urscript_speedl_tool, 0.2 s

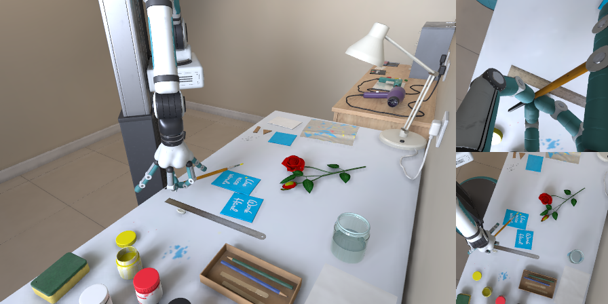R -162 484 686, -4 100 4, 51 6 -86, 4, tips 0 -9 132, 104 -34 137, 7 8 133, -6 8 133, -104 -34 137. Camera 544, -1 48 88, 100 3 0

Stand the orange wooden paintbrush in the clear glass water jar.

speedl(in_tool([0.025, 0.050, -0.136, -0.13, -0.21, -0.28]), a=5)
rq_move(255)
set_thumb([0.000, 0.000, 0.000])
set_index([0.000, 0.000, 0.000])
set_middle([0.000, 0.000, 0.000])
set_ring([0.000, 0.000, 0.000])
set_little([0.000, 0.000, 0.000])
